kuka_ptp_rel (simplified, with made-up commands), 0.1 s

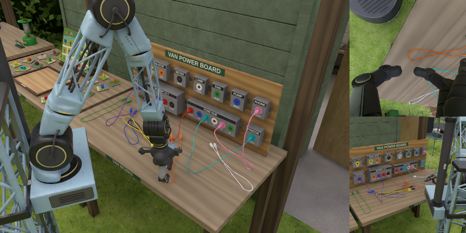R joints 3 24 4 146 -57 -2 0, 480 19 73, 19 5 -98, 51 85 14, 27, tips 0 -26 158, 30 125 156, 0 24 160, -30 124 157. Torso joints 534. Base. Camera 178 -888 985, 29 79 -54, 94 -34 1

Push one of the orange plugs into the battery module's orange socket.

PTP_REL {A1 0.40, A2 0.02, A3 0.76, A4 -0.26, A5 0.06, A6 0.42, A7 0.18}
GRIP(26.9)
